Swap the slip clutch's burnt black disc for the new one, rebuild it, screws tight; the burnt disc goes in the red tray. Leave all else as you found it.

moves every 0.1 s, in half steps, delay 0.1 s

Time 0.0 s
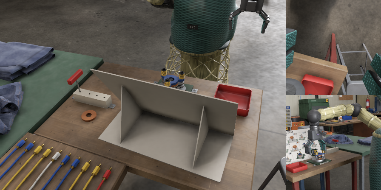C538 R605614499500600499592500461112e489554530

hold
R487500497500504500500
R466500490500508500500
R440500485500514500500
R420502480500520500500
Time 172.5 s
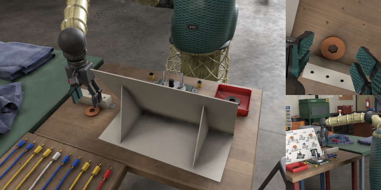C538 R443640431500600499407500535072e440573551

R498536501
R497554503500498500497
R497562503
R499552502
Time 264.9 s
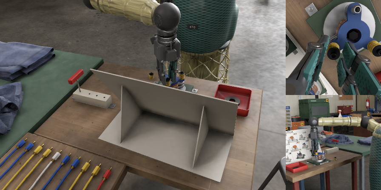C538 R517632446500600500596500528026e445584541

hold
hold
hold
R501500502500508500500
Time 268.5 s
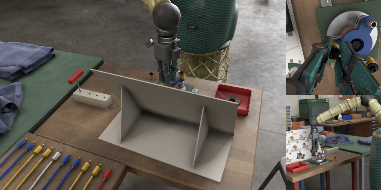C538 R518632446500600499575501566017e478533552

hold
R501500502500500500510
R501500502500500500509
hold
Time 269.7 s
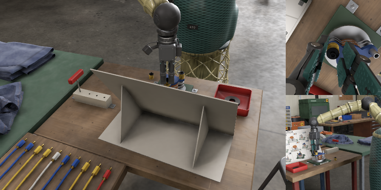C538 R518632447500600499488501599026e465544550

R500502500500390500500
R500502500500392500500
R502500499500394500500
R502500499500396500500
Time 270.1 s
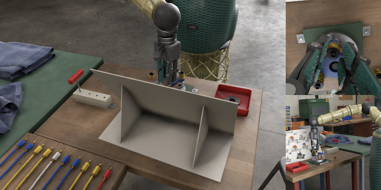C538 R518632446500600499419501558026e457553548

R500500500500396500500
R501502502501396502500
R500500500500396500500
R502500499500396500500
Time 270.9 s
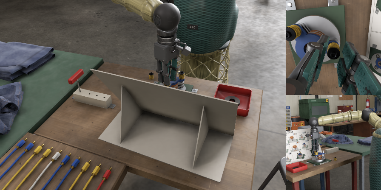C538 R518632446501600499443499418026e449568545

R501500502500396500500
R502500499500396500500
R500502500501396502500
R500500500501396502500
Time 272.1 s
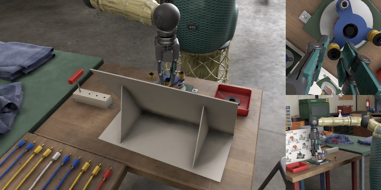C538 R517632446500600500597500524026e445584542

R502500499501480502500
hold
R500500500500500500474
hold
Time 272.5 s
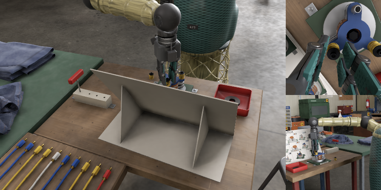C538 R517632446500600500596500528021e445584541

hold
hold
R501500502500508500500
R501500502500544500500e498500501
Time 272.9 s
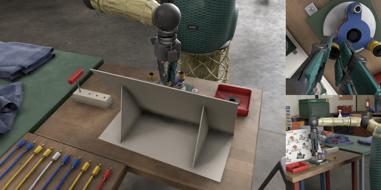C538 R517632446500600500597500526017e445584541

R501500502500584500500
R501500502500602500500
R501500502500606500500
R501500502500606500500
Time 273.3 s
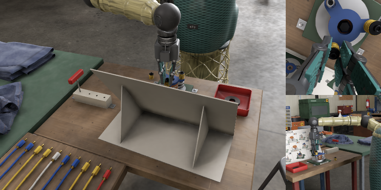C538 R517632446500600499590500457017e445580542

R501502502500604500500
R501502502500606500500
R501502502502606499500
R501502502502606499500
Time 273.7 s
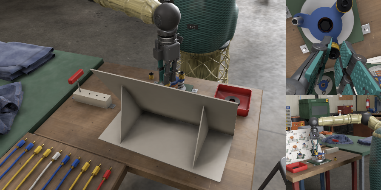C538 R517632446500600499533499406017e447575543

R502502501500606500500e507480504
R502502501500606500500
R502502501500606500500
R502502501502606499500
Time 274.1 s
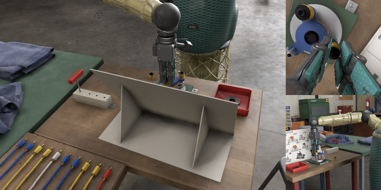C538 R518632446500600499447499415017e449570544

R502502501500606500500
R502502501500606500500
R502502501500606500500
R502502501500604500500
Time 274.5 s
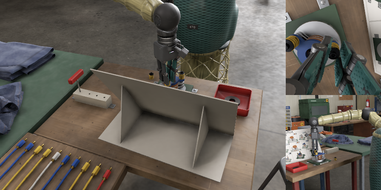C538 R518632446500600499405500469017e452562546

R502502501502604499500
R502502501502606499500
R502502501500606500500
R502502501500606500500
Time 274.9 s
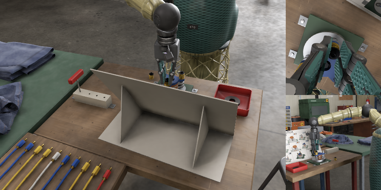C538 R518632446500600499416501555017e456555548

R502502501500608500500
R502502501500608500500
R504502501502610499500
R504502501502610499500
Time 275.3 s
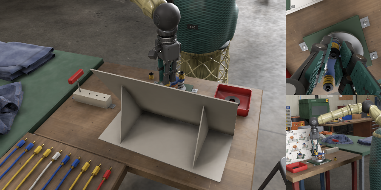C538 R518632446500600499474501597017e463546549

R504502501501608502500
R504502501501610502500
R504502501500612500500
R502502499500604500500
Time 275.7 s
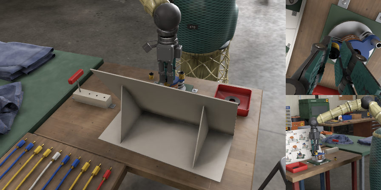C538 R518632446500600499562501578017e473537551

R502502499500564500500
R502502499500522500500
hold
hold
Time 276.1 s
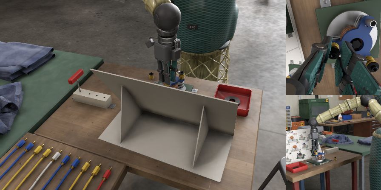C538 R518632446500600499576501565017e477534551

R504502499500498500510
R504502499500498500509
hold
R500500500500500500500
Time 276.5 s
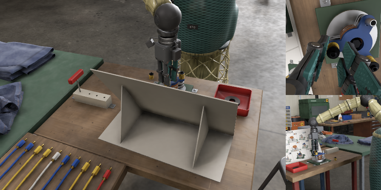C538 R519633446500600499575501566026e477534551

R501498502500492500500
R501500502500454500500
R500500500500412500500
R498502499500394500500
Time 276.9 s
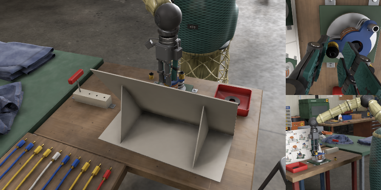C538 R518632446500600499548501587026e472538551

R500500500500390500500
R502500501500392500500
R500500500500390500500
R500500500500390500500
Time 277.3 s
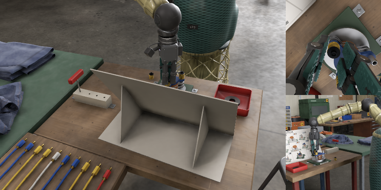C538 R518632446500600499458501591026e462547549

R500500500500392500500
R500500500500394500500
R500500500501396502500
R500500500501396502500
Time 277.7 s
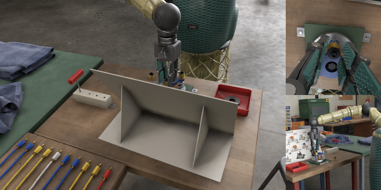C538 R518632446500600499409500541026e456556547

R500500500500396500500
R500502500502398499500
R500502500500396500500
R502500501500394500500
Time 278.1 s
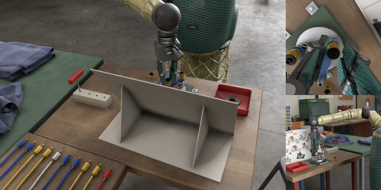C538 R518632446500600499407500463026e451563546

R501498502500398500500
R500500500500398500500
R502500499500396500500
R500500500500396500500
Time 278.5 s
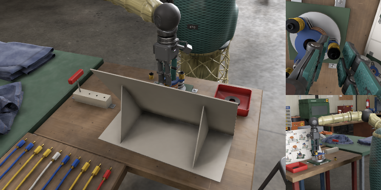C538 R518632446500600499461499408026e448570544

R500500500500396500500
R500502500501396502500
R500500500501396502500
R500500500500398500500
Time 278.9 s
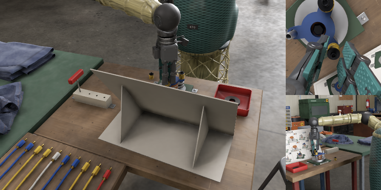C538 R518632446500600499538499408026e447576543

R500500500500396500500
R500500500500396500500
R500500500500396500500e494528493
R500498500500396500500
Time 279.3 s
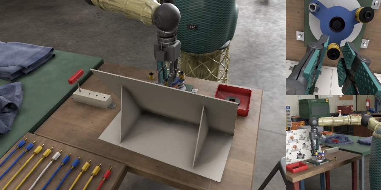C538 R517632446500600499593499463026e445581542

R500500500501398502500
R502500501501404502500
R502500501500440500500
R500500500500480500500
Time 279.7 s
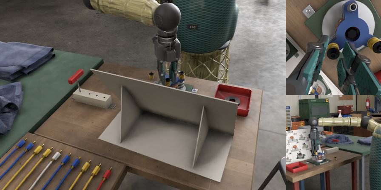C538 R517632447500600499596500526026e445585541

hold
R500500500500500500474
R500500500
hold
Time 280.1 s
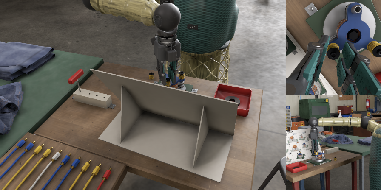C538 R517632446500600499596500528018e445585541

hold
R501500502500508500500
R501500502500544500500
R501500502500584500500
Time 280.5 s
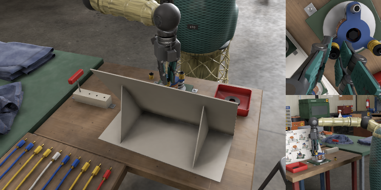C538 R517632446500600499599500515017e445584541

R501500502500602500500e503484503
R501500502502606499500
R501500502502606499500
R501500502500606500500
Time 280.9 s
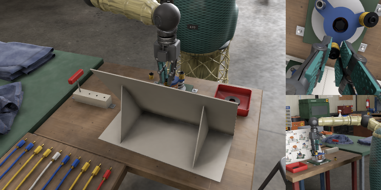C538 R517632446500600500580499441017e446580542

R501502502500606500500
R501502502500606500500
R501502502502606501500e507482502
R501502502502606499500
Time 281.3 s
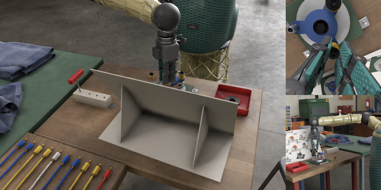C538 R517632446500600499514499401017e447575543

R501502502500606500500
R501502502500606500500
R501502502500606500500
R501502502500606500500
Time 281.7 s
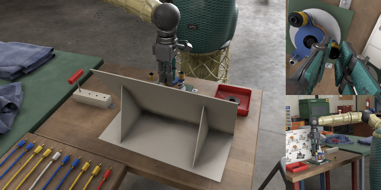C538 R518632446501600499439499420017e449569545

R501502502502606499500
R502502501502606501500
R502502501502606501500
R501502502500606500500
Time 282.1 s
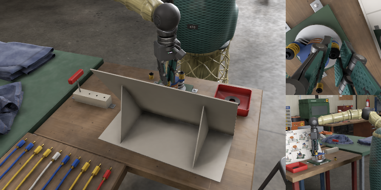C538 R518632446500600499400500498017e452561546

R501502502500606500500
R501502502500606500500
R502502501501606502500
R502502501501608502500
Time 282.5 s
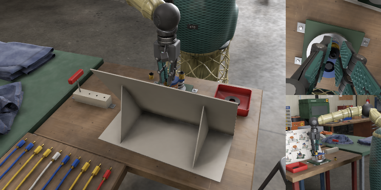C538 R518632446500600499429501570017e457553548

R501502502502610499500
R501502502500610500500
R501502502500610500500
R501502502500612500500
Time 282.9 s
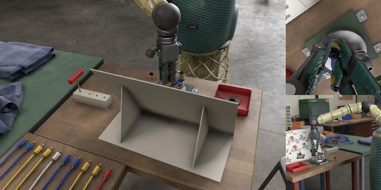C538 R518632446500600499494501600017e464545550

R501502502502610499500e541464505
R501502502502610499500
R501502502501602502500
R501502502501564502500
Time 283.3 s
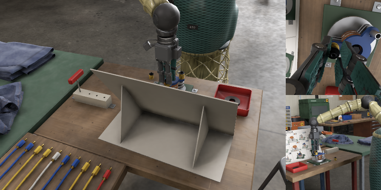C538 R518632446500600499568501573017e473536551

R501502502501522502500
hold
hold
R500500500500500500500
hold
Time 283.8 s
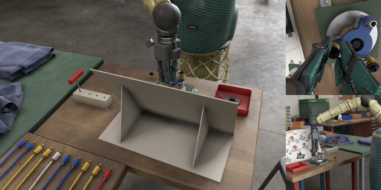C538 R518632446500600499575501566017e475535551

hold
hold
R500500500500500500510
R500500500500500500509
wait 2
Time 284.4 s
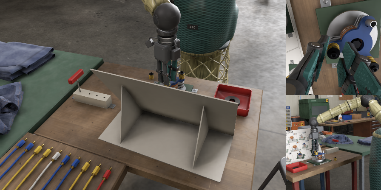C538 R518632446500600499575501566026e475535551

R502498501500496500500
R502500501501462502500
R500502500502420501500
R500502500502398499500
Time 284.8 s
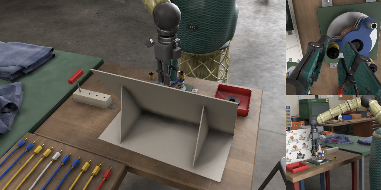C538 R518632447499600499560501580026e471538550

R500502500500392500500
R500500500500390500500
R502500499500390500500
R500502500500390500500
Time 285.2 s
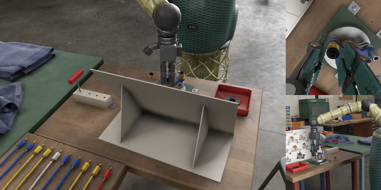C538 R518632446500600499482501598026e462548549

R501500502500392500500
R500500500500394500500
R502502499500396500500
R502502499502396499500
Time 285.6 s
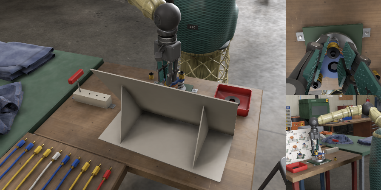C538 R518632446500600499415501553026e455556547

R500500500500396500500
R500500500500396500500
R501500502500396500500
R500500500500396500500
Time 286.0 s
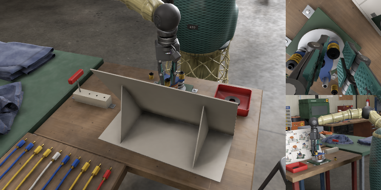C538 R518632446500600499403500477026e451564546

R500500500500396500500
R500500500500396500500
R502500499500396500500
R502500499501398502500
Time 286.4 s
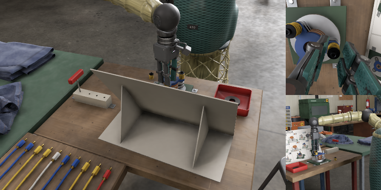C538 R517632446501600499449499414026e448571544

R500500500501398502500
R501500502500396500500
R500500500500396500500
R500500500500396500500
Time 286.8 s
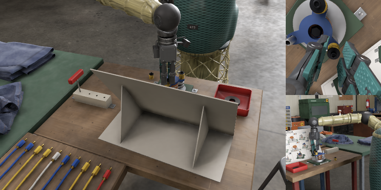C538 R517632447500600499525499403026e446576543

R502500499500396500500
R500500500500396500500
R500500500500396500500
R500500500501396502500
